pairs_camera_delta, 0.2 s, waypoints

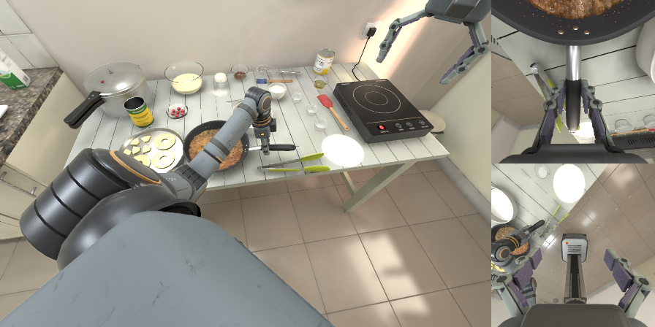R 329 -186 388, 0 56 83, 77 53 -36, 106. L 83 -63 763, 20 56 80, 11 -83 55, 26. Camera 656, 0 -56 -83

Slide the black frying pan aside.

R: position x=+0 y=+0 z=+0 rotation rx=+0.1 ry=+0.0 rz=+0.0 | L: position x=+7 y=+26 z=-18 rotation rx=-0.1 ry=+3.6 rz=+5.4 grip=-26
